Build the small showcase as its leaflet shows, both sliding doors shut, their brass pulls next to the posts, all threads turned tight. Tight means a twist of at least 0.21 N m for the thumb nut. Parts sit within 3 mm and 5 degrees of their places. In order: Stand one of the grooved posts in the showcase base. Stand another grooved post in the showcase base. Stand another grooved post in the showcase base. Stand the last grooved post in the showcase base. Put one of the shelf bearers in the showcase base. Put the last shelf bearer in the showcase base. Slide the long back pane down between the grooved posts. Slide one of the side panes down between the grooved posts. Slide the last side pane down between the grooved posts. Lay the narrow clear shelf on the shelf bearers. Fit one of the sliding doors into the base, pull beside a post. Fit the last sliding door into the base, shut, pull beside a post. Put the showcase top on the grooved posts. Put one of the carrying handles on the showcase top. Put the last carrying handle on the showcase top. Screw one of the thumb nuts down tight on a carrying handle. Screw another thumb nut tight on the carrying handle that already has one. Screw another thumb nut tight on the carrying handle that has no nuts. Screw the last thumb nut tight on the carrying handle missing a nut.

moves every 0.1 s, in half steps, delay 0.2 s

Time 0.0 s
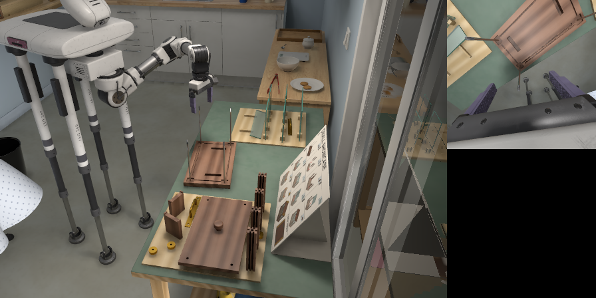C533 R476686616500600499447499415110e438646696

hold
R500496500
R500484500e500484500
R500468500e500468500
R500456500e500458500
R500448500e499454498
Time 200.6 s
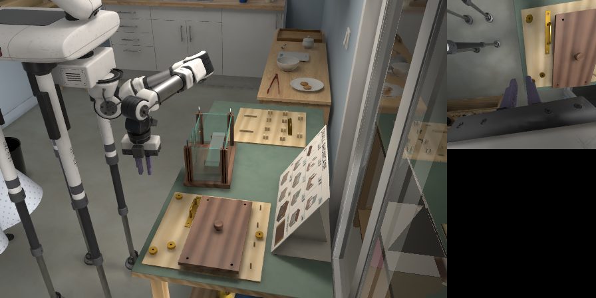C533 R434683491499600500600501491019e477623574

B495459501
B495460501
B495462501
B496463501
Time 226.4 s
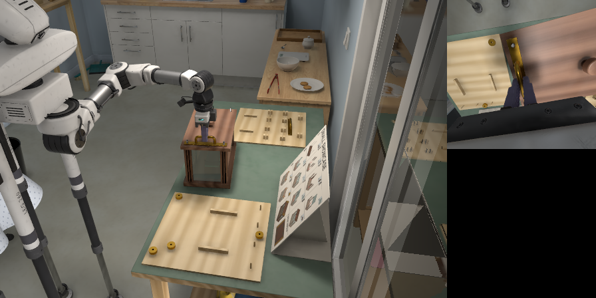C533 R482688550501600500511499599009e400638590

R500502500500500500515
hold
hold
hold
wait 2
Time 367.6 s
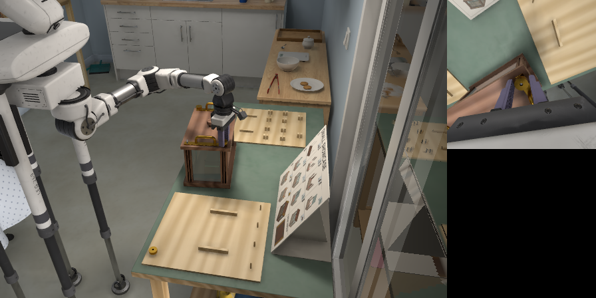C533 R499691548501600499458500409032e427647602

R500502500500434500500
R500500500500406500500
R500500500500394500500
R500500500500392500500
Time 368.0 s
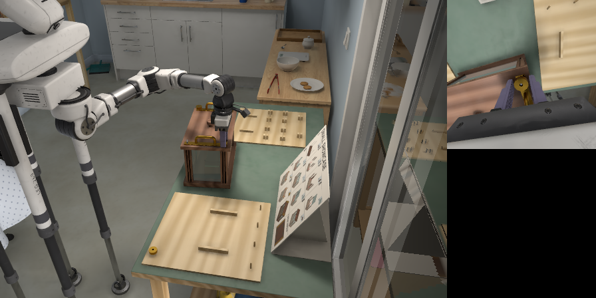C533 R499691548501600500494500400032e427647602

R500500502500392500500
R500498502500392500500
R500500500500392500500e500498500
R500500500500392500500
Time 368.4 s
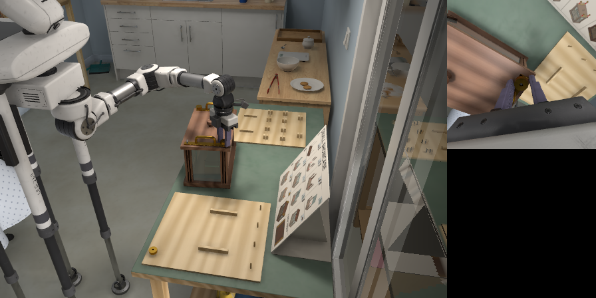C533 R499691548501600500569500427032e427645602

R502500500500392500500
R500500500500392500500
R500500500500392500500
R500500500500392500500
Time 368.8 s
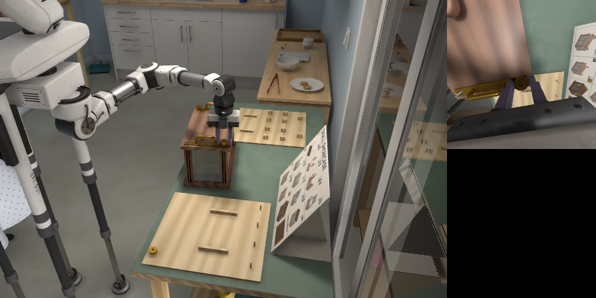C533 R500691548500600500600500501032e427643602

R500500500500392500500
R498500502500392498500
R498500500500392498500
R500500500500392500500
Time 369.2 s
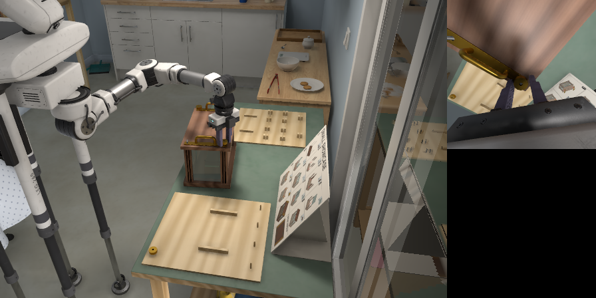C533 R499691549500600500568500573032e426640601

R500500500500392500500
R500500500500392500500e498488498
R500498500500392500500
R500498500500392500500
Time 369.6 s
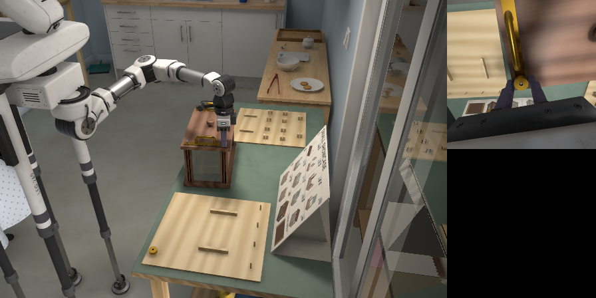C533 R499691549500600500493500600032e425636601

R500500500500392500500
R498500500500392500500
R500500500500392500500
R500500500500392500500e498482496
